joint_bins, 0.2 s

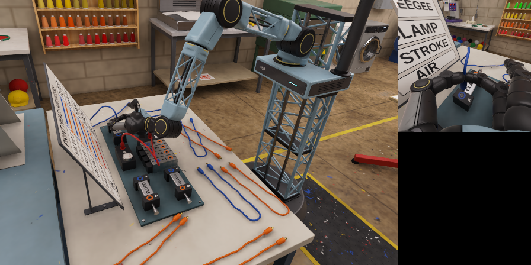R joints -5 68 7 86 75 -74 63, 908 -108 126, 46 -86 -24, -88 -47 -1, 0, tips 0 -12 158, 30 94 176, 0 9 160, -30 94 177. Torso joints 639. Base. Camera 1156 931 746, -46 -71 -54, -87 49 8

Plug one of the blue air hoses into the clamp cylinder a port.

128 129 128 127 128 128 128 0 128 128 128 128 128 128 128 128 128 128 128 128 128 128 128 128
